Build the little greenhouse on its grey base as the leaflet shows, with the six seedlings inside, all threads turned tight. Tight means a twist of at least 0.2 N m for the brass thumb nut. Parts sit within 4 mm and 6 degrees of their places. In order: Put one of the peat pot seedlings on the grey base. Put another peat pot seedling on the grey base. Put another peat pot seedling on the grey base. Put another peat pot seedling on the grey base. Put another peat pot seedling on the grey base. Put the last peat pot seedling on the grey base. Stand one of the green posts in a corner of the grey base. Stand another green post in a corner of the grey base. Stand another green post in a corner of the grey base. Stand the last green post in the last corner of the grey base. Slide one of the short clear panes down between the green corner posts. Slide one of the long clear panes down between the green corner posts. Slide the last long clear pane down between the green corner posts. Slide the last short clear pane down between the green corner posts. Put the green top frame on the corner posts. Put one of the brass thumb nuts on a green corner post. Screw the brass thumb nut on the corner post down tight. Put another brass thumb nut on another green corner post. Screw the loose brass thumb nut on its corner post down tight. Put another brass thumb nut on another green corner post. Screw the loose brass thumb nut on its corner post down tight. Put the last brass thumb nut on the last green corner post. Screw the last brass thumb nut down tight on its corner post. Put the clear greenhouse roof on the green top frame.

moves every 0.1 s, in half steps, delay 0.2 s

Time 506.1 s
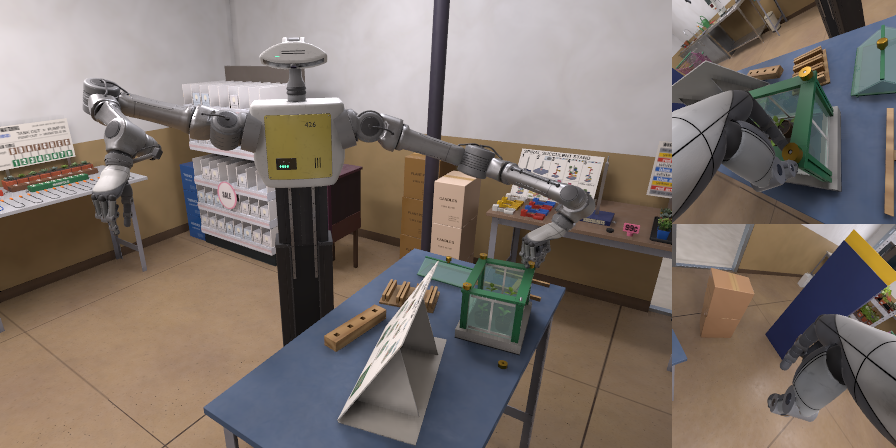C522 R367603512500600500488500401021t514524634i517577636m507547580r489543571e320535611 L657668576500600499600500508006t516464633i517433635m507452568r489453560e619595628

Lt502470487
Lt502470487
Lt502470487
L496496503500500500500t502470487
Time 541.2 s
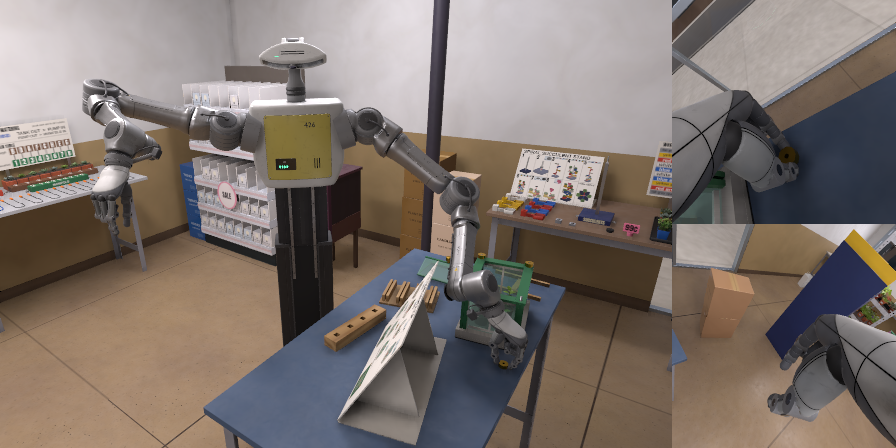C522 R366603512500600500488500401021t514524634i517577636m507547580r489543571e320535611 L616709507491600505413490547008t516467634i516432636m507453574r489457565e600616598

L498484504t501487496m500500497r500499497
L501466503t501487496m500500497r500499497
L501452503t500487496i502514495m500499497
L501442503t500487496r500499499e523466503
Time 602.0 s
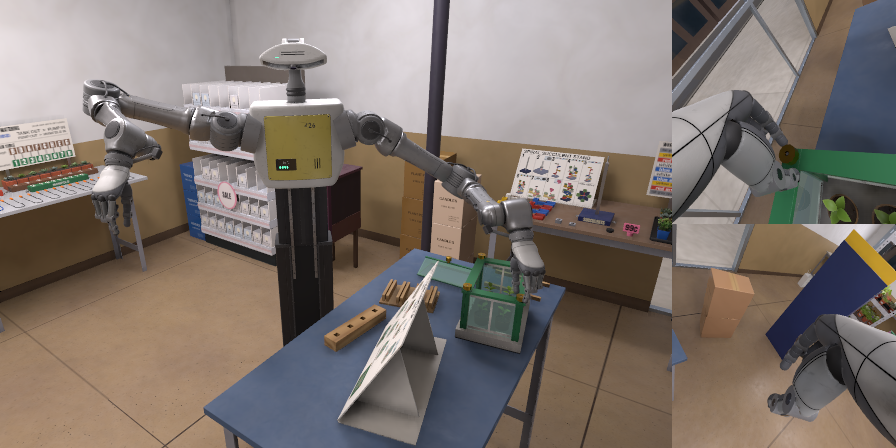C522 R366603512500600500488500401021t514524634i517577636m507547580r489543571e320536611 L630667529500600501481499598019t515474634i516424635m506454579r489457571e610617640

hold
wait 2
L497498505
hold
hold
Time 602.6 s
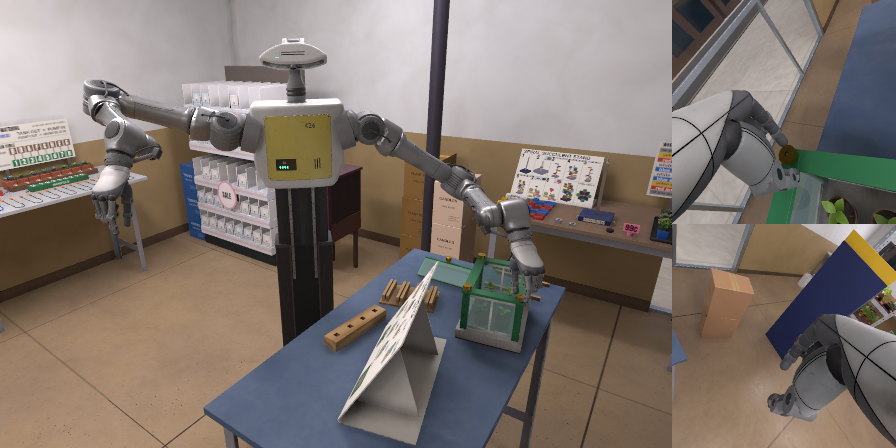C522 R367603512500600500488500401021t514524634i517577636m507547580r489543571e320536611 L630667529500600500481500598019t515474634i516424635m506454579r489457571e610618641

hold
L503500499500496500500
L504500497500494500500
L503500495500494500500
L503498495500496500500
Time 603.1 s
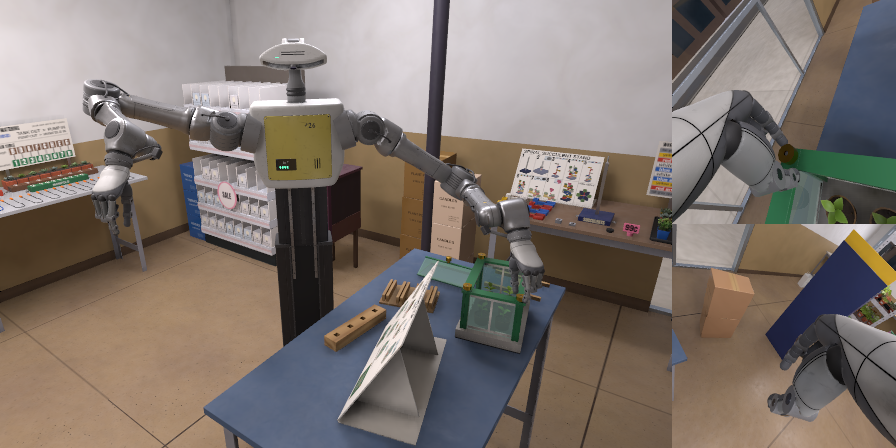C522 R366603512500600500488500401021t514524634i517577636m507547580r489543571e320536611 L630667529500600500479500598019t515474634i516424635m506454579r489457571e610618640

L501498498
hold
hold
L498500504500498500500t500499500i500501500
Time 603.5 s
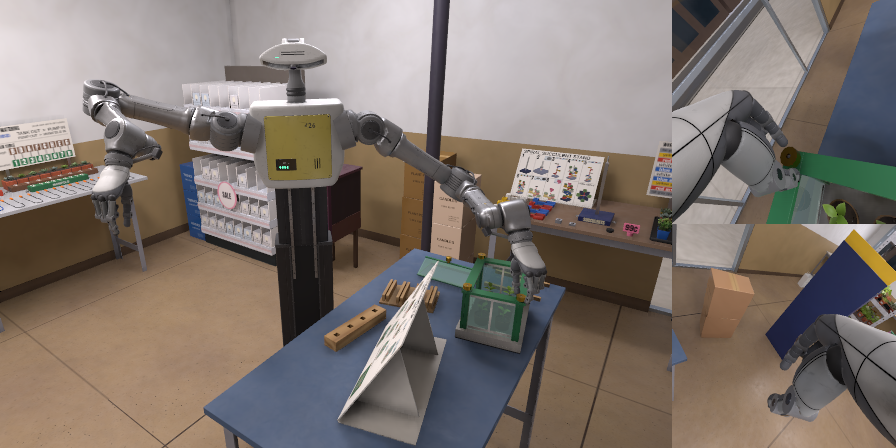C522 R367603512500600500488500401021t514524634i517577636m507547580r489543571e320536611 L631667528500600501477499597019t515474634i516424635m506454579r489457571e609619639

L498502504t501496500i500504500
L499502502
Lt501496500i500505500
Lt501497500i500505500
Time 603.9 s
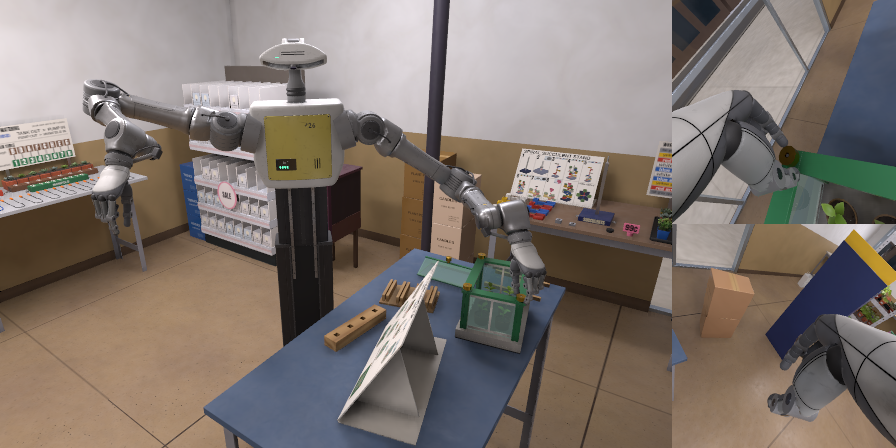C522 R366603512500600500488500401021t514524634i517577636m507547580r489543571e320536611 L630668528500600501476499597014t515470634i517427635m506454579r489457571e609619639

Lt501497500i500505500
L499498502498504499500t500500501i500505500
L499498502498510499500t500502500i500505500
L501498503500532500500t500497499i500504499
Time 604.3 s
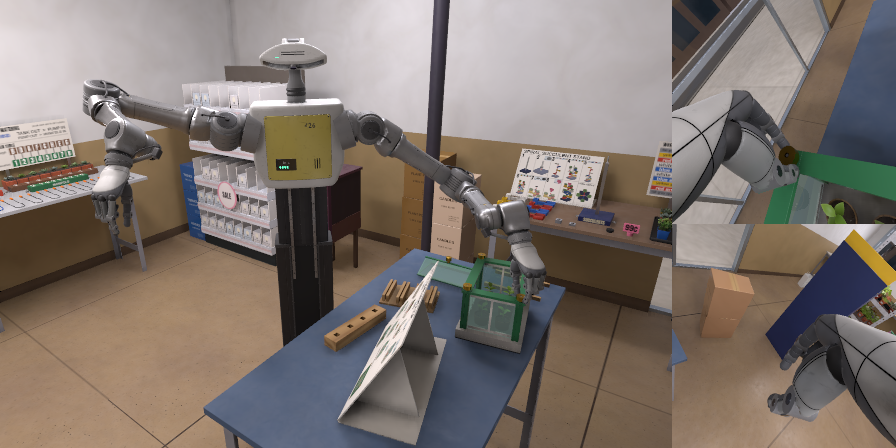C522 R367603512500600500488500401021t514524634i517577636m507547580r489543571e320536611 L630668528500600500477500597011t515469634i517431636m506453580r489457571e609619639

L501498503502556501500t501489497i501510497m500500498r500499498
L501500503502578501500t502481495i503517494m500500496r500500497e530442468
L501500503502594501500t501480494i503519493r500500497
L501498503501602503500t501481495i503520493m500500497r500500497
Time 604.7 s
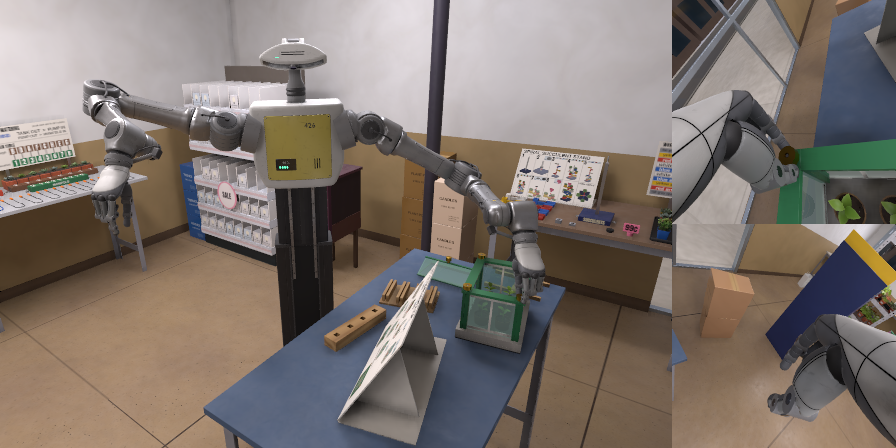C522 R366603512500600500488500401021t514524634i517577636m507547580r489543571e320536611 L631668528501600501524499597008t516467634i517432636m506453577r489457569e614610636

L501498503501606503500t501482495m500500497r500500497
L499498502499602502500t501482495m500500497r500500497
L499498502501590503500t501482495m500500497r500499497
L499496502501556503500t501482495m500500497r500499497
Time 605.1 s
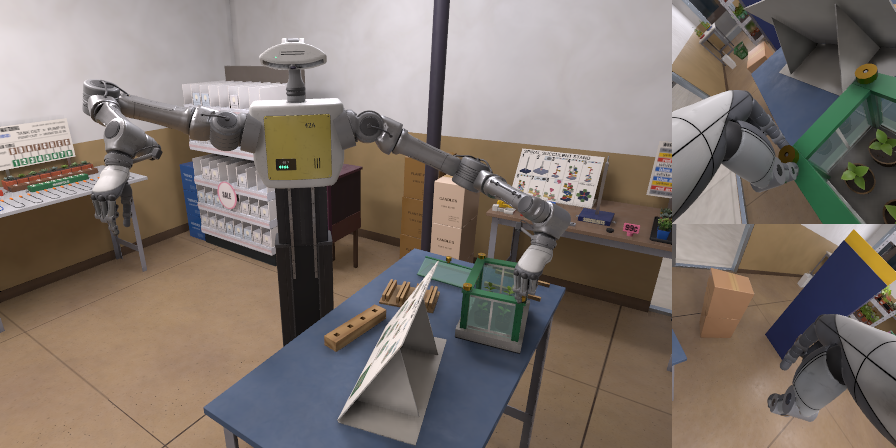C522 R366603512500600500488500401021t514524634i517577636m507547580r489543571e320536611 L631668528501600500584499555008t516467634i516432636m507453574r489457565e614604618

L499496502502522501500t501483495m500500497r500499497
L500498504t501482494m500500497r500499497
Lt501482494m500499497
Lt501487496i503516495
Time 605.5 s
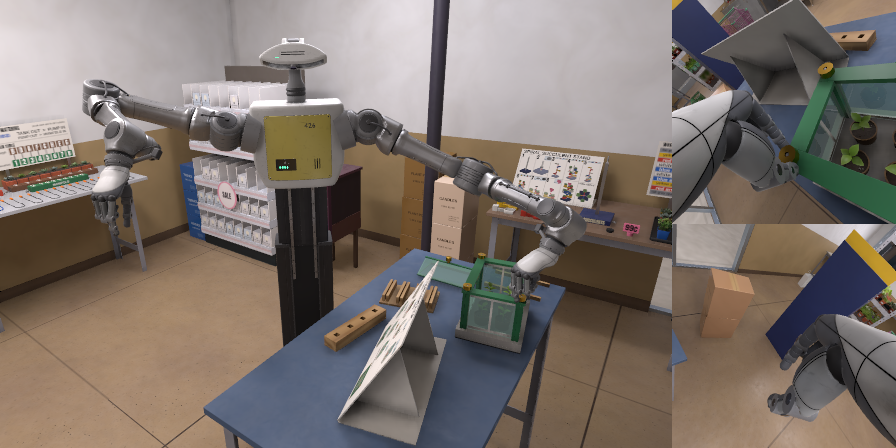C522 R367603512500600500488500401021t514524634i517577636m507547580r489543571e320536612 L631668528500600500592500540008t516467634i516432636m507453570r489455562e612603608

Lt500496499i501505499m500500501r500500501
L498496504t500501500i500499500r500501501
L496494503500498500500
L496492503500490500500t500501500
L496492503500468500500i500499500
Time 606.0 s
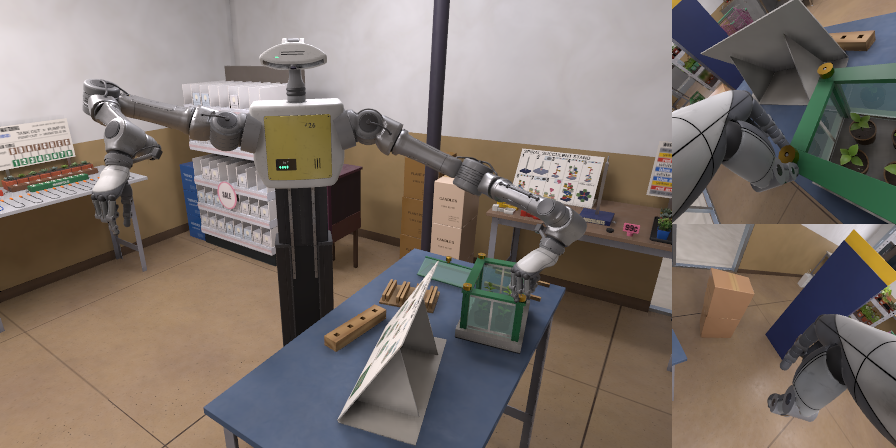C522 R367603512500600500488500401021t514524634i517577636m507547580r489543571e320536611 L631668528500600500592499540011t515468634i516430636m507453570r489455562e612603608

L498496504500444500500t500502500i500497500
L500498504498422499500t499505500i499495500m500500502r500500503
L500498504498408499500m500502504r500501506
L498498504498402499500t500502500i500498500m500503505r500501506
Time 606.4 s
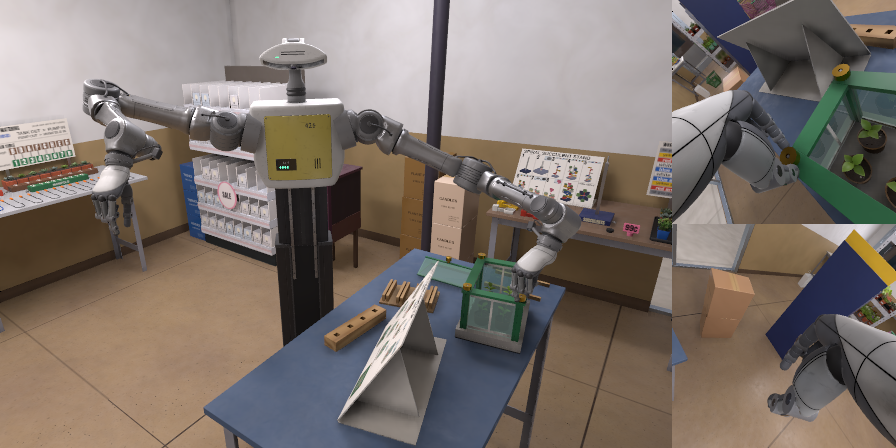C522 R367603512500600500488500401021t514524634i517577636m507547580r489543571e320536611 L631667528501600502575498566013t515470634i516428636m507453570r489456562e615605622

L497500501496402498500m500500506r500501506e497520575
L496498500494408499500
L496498500496412500500m500498504e472560533
L496498500496408498500
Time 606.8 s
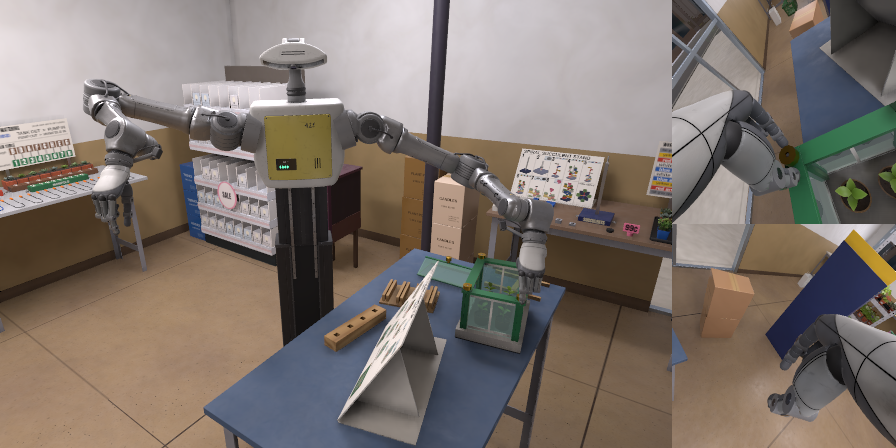C522 R366603512500600500488500401021t514524634i517577636m507547580r489543571e320536611 L631667528500600502506498600017t515473634i516425636m507454577r489457570e615608638

L498498499497402496500m500499502
L500498500499400497500
L499498502499398497500
L497500501500396496500
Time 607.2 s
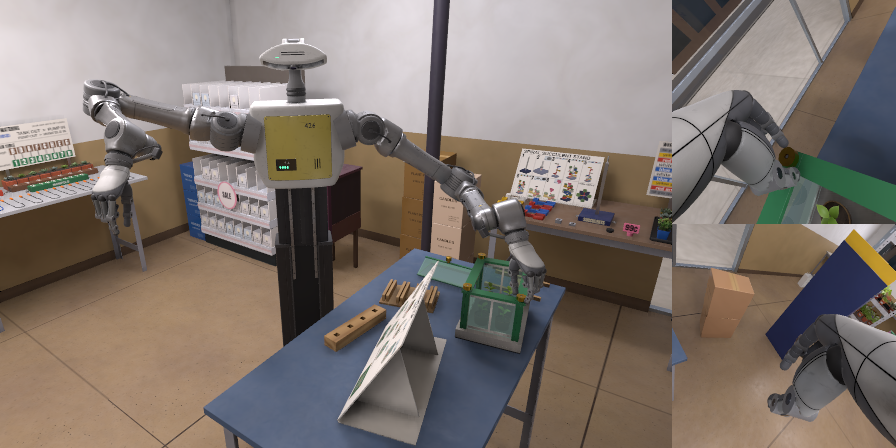C522 R367603512500600500488500401021t514524634i517577636m507547580r489543571e320536611 L630667528499600500439499579018t515473634i516425636m507453580r489457571e605625636

L497500501502404496500
L496498500502440496500
L497498501502478496500
L501498503503496499500
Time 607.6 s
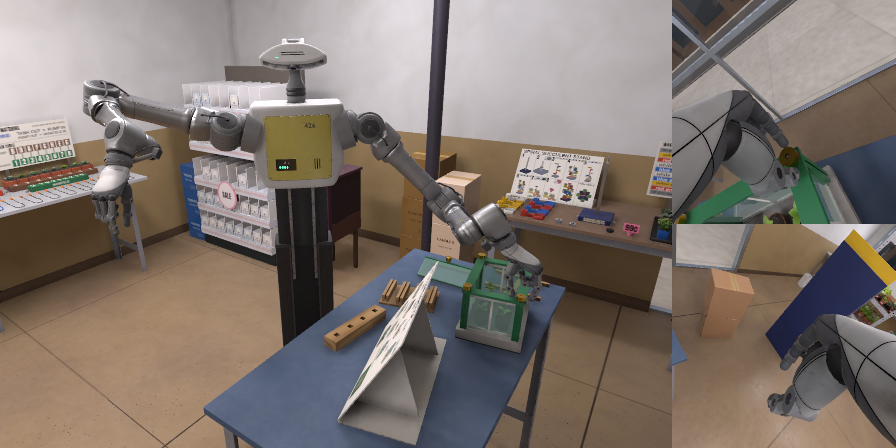C522 R366603512500600500488500401021t514524634i517577636m507547580r489543571e320536611 L630667528500600499404500527018t515473634i516425636m507453580r489457571e594635622

hold
hold
hold
hold
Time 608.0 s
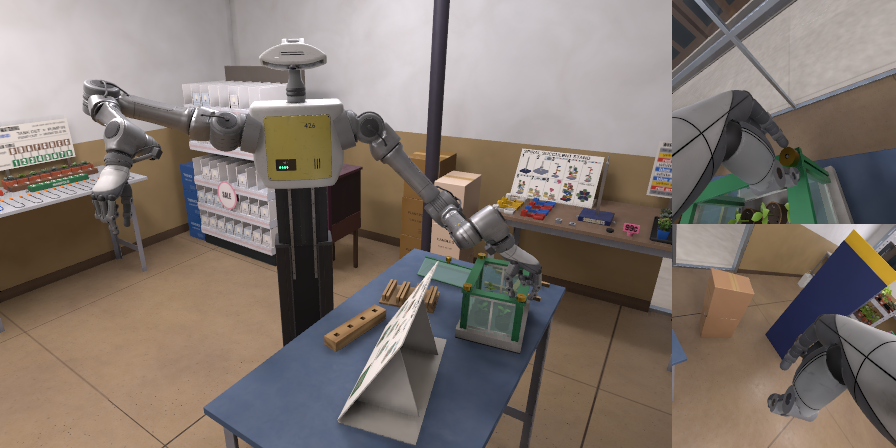C522 R366603512500600500488500401021t514524634i517577636m507547580r489543571e320536611 L630667528500600500403500526018t515473634i516425636m507453580r489457571e593635621

hold
L502500501
hold
hold
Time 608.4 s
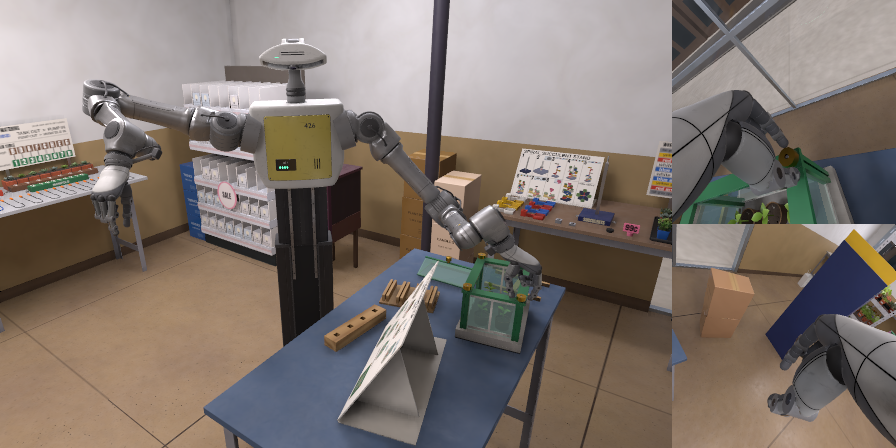C522 R366603512500600500488500401021t514524634i517577636m507547580r489543571e320536611 L630667528500600501403500526018t515473634i516425636m507453580r489457571e593635621

hold
L500502504t500498500i500504499
L501504507t501495500i500507499
hold
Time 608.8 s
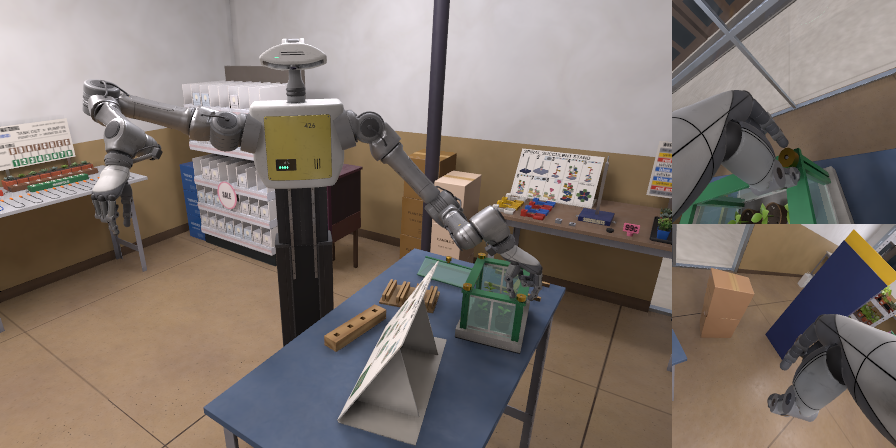C522 R366603512500600500488500401021t514524634i517577636m507547580r489543571e320536611 L630668528500600501403500526016t515472634i517427636m507453580r489457571e593635621

Lt501496500
Lt500499500i500499500
Lt501489497i502511497m500500499r500499499
Lt502476491i504524491m500500496r500500497
L501498503500502500500t504466486i506533486
L501498503500514500500t503468486i505531486m500500497r500500497
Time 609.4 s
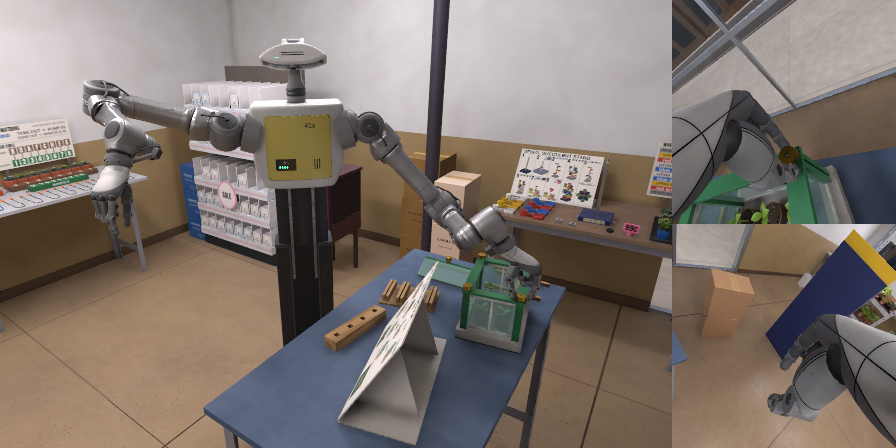C522 R366603512500600500488500401021t514524634i517577636m507547580r489543571e320536611 L630668529500600501403500526008t516467634i517432635m507453578r489457569e593635621

L501498503500530500500t504468487i506531486m500500497r500500497
L501498503499552502500t503467486m500500497r500500497
L501498503499570502500t503468486m500500497r500499497e543464561
L500498504499578502500t503468486m500500497r500499497
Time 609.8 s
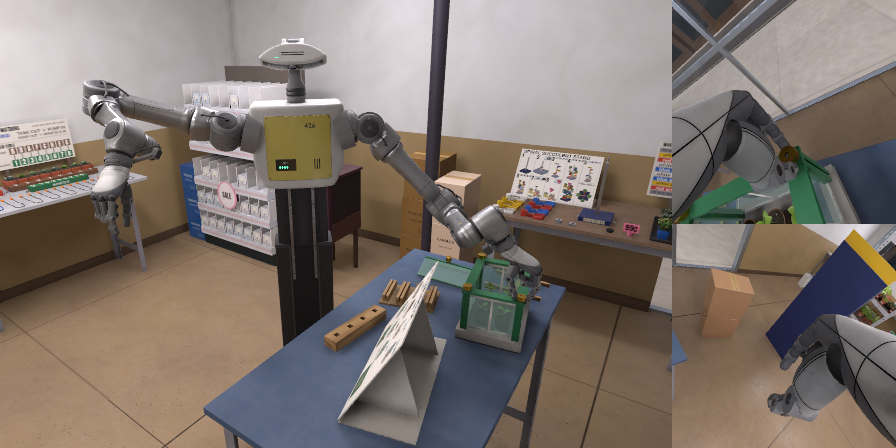C522 R366603512500600500488500401021t514524634i517577636m507547580r489543571e320536611 L631668528500600501415500552007t516466634i517433635m507452574r489457565e597633627

L500498504497574501500t503468486m500500497r500499497
L499498502497546501500t503468486m500500497r500499497
Lt503468486m500500497
Lt503468486m500499497r500499498
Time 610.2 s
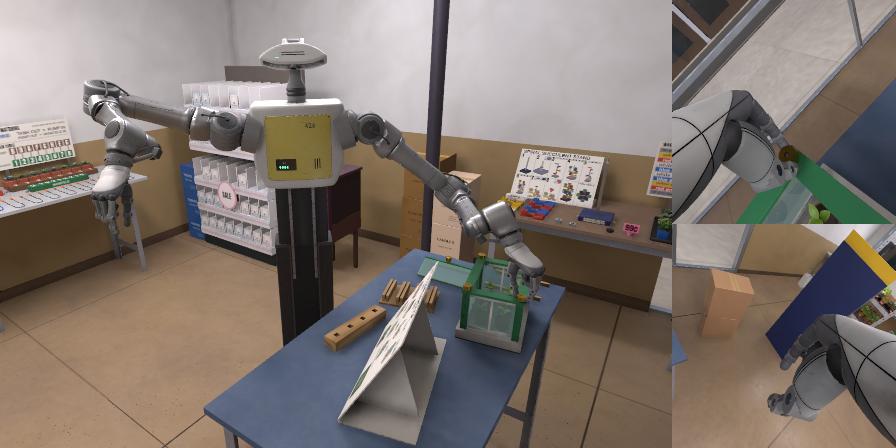C522 R367603512500600500488500401021t514524634i517577636m507547580r489543571e320536611 L631668528501600501443500582007t516466634i517432635m507452571r489455562e605625637

Lt503468486r500498499
Lt503468486
Lt503468486
L498496504t503468486i506532485
Lt503468486
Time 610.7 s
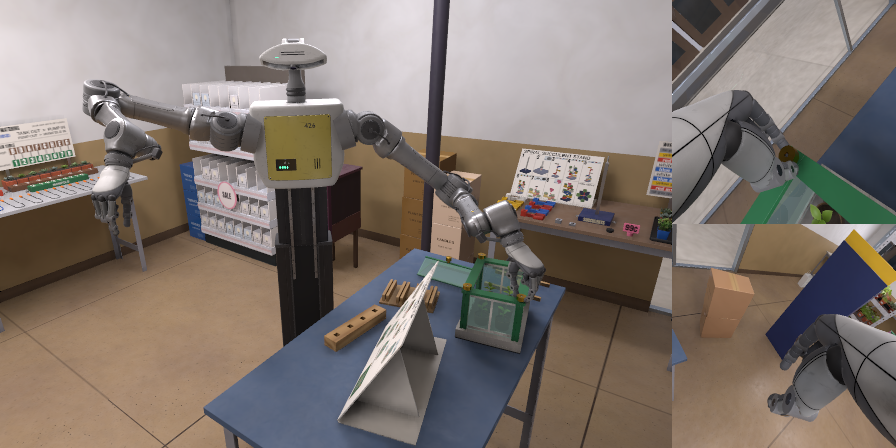C522 R367603512500600500488500401021t514524634i517577636m507547580r489543571e320536611 L631668528500600500444500583008t516466634i517432635m507451568r489453560e605624637

Lt503468486
Lt503468486
Lt503468486
Lt503469486
